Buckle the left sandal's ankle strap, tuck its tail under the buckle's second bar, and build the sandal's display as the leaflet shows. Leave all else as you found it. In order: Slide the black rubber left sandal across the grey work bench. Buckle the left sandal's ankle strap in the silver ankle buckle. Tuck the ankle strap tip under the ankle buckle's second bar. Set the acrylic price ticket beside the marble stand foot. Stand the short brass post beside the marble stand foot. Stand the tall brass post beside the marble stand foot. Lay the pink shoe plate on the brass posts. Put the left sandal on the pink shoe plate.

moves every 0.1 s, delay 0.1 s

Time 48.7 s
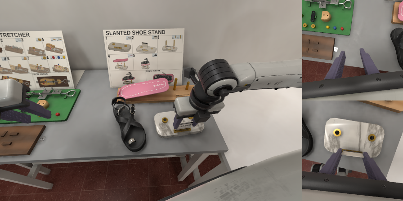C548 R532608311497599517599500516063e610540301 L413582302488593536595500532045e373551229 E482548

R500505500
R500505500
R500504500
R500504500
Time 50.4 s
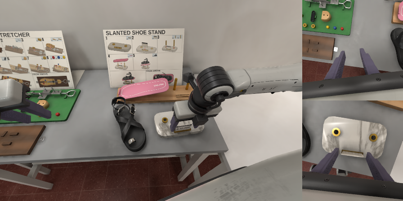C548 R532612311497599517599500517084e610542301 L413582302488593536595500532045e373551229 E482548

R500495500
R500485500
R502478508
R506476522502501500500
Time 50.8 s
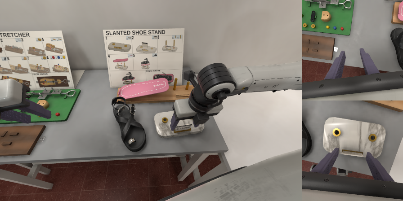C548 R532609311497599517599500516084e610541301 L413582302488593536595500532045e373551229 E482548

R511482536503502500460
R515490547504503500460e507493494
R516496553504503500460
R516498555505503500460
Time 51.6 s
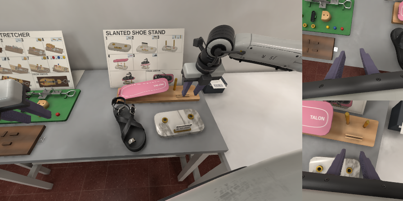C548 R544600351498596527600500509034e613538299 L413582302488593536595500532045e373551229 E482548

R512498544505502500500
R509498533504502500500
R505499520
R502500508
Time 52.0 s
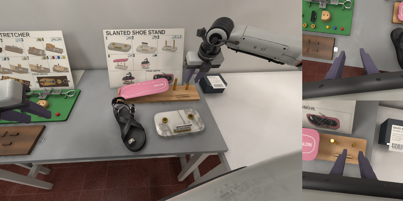C548 R550599370498595533600500505034e610538301 L413582302488593536595500532045e373551229 E482548

hold
hold
hold
R499509504e498499502
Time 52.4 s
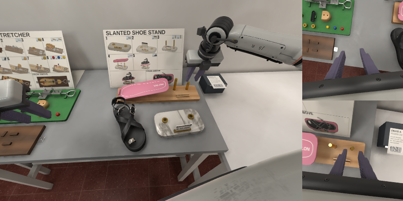C548 R550599372499594533600500505034e609538302 L413582302488593536595500532045e373551229 E482548

R499519507
R499524509
R499526509
R499522507
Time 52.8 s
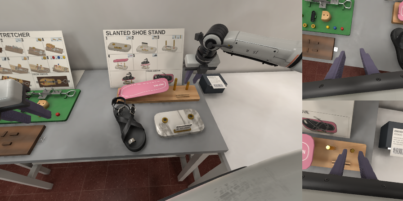C548 R550606374499594533600500505034e608540303 L413582302488593536595500532045e373551229 E482548

R500515505
R500507503
hold
hold
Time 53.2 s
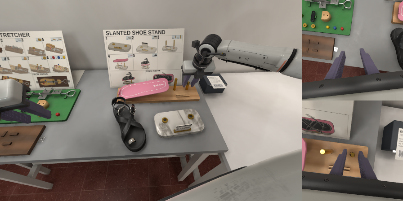C548 R550613377499594533600500505034e606542304 L413582302488593536595500532045e373551229 E482548

R500500500500500500473
hold
hold
hold
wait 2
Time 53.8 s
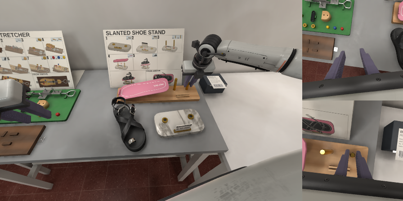C548 R550613377499594533600500505014e606542304 L413582302488593536595500532045e373551229 E482548

hold
hold
R500491500
R499481498
R493476491501499500500
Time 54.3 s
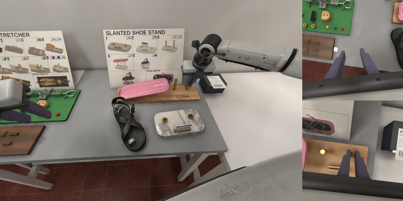C548 R550612377499594533600500505013e606542304 L413582302488593536595500532045e373551229 E482548

R487477481
R480485470500498500500
R475493462499497500500
R473498458499498500500e500495501
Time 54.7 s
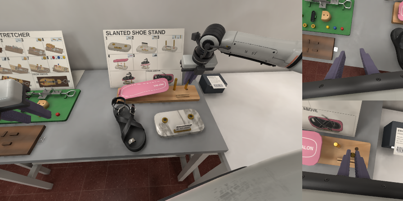C548 R544603369498594535600500507013e608539303 L413582302488593536595500532045e373551229 E482548

R472499458499498500500e497495503
R472498458499497500500e494500505
R472498458499497500500e490500508
R472499458499497500500
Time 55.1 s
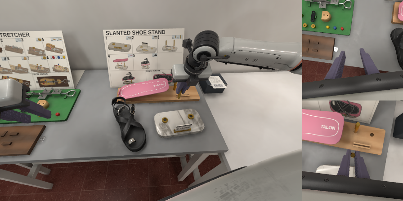C548 R532602350496594534599500511013e606538304 L413582302488593536595500532045e373551229 E482548

R472499458499497500500
R473499460
R476501464500498500500
R484506475
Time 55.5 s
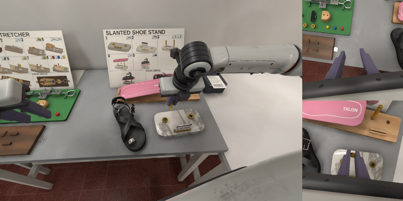C548 R520601331495594534599500514013e598538310 L413582302488593536595500532045e373551229 E482548

R491511487499499500500
R496509495
R499503499
hold
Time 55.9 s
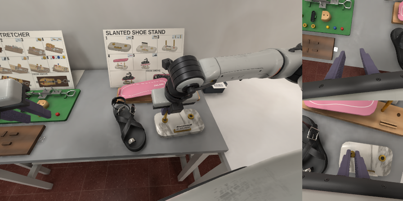C548 R515604324495594533599500516013e593540312 L413582302488593536595500532045e373551229 E482548

hold
R500501500
R501503500
R501504500
R500504500
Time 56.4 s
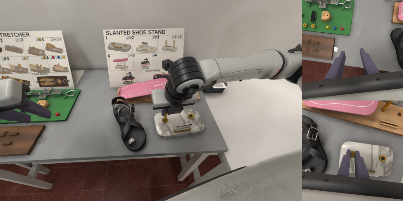C548 R515605324495594533599500516013e593540312 L413582302488593536595500532045e373551229 E482548

R500505500
R500505500
R500504500
R500504500
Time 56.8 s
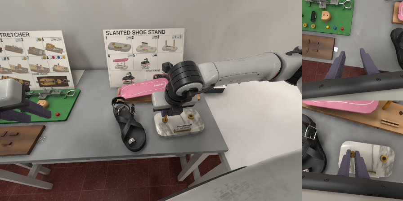C548 R515607324495594533599500516013e593542312 L413582302488593536595500532045e373551229 E482548

R500505500
R500505500
R500504500
R500504500
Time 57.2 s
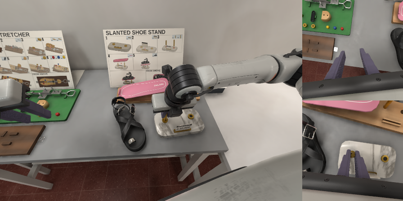C548 R515609324495594533599500516013e593543312 L413582302488593536595500532045e373551229 E482548

R500504500
R500504500
R500504500
hold
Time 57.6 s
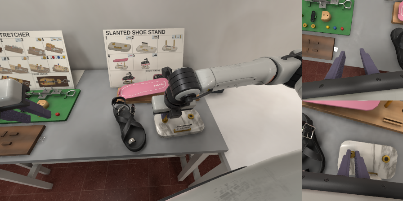C548 R515611324495594533599500516013e593544312 L413582302488593536595500532045e373551229 E482548

hold
hold
R500500500500500500517
hold
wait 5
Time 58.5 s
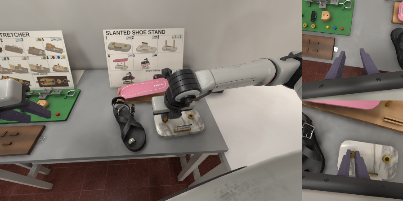C548 R515612324495594533599500516020e593544312 L413582302488593536595500532045e373551229 E482548

hold
R500495498
R501486495
R503478498e505487499
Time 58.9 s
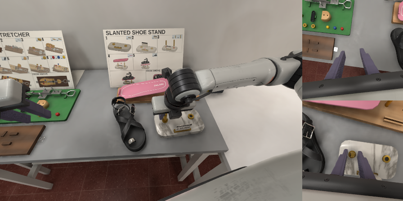C548 R515611324495594533599500516030e593544312 L413582302488593536595500532045e373551229 E482548

R506473505499501500500e507482498
R510476519498502500503
R513484536498502500500
R515489547498503500504
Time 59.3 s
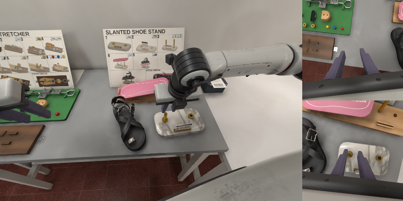C548 R518600327495595532599500515030e596537311 L413581302488593536595500532045e373550230 E482548

R516492549498503499500
R516492549498503500500
R516491549498503500500
R516492547499503499500
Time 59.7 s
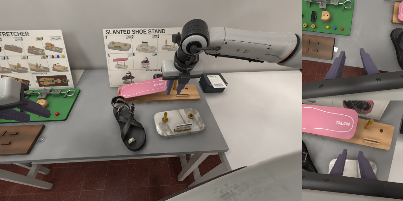C548 R525595348497596528599500510034e599536309 L413581302488593536595500532045e373550230 E482548

R514492544499503499500e493494504
R512493537499502500500
R509495528500502500500
R505498517
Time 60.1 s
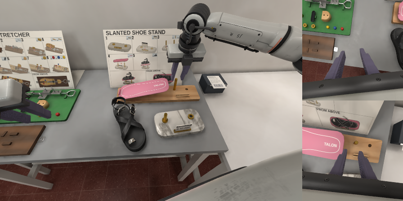C548 R531593367498597525600500506034e596535311 L413582302488593536595500532045e373551229 E482548

hold
R500499501
R500500500
hold
